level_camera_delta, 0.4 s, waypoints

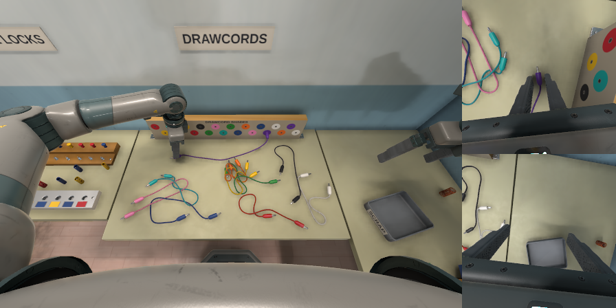R 514 463 296, 0 98 21, 100 0 0, 128. L -227 628 432, -20 98 -7, -31 0 95, 26. Base. Head 0 56. Camera 669, 0 83 56, 100 0 0

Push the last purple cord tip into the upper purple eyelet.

R499499500 L501524500500499500500 B500500500
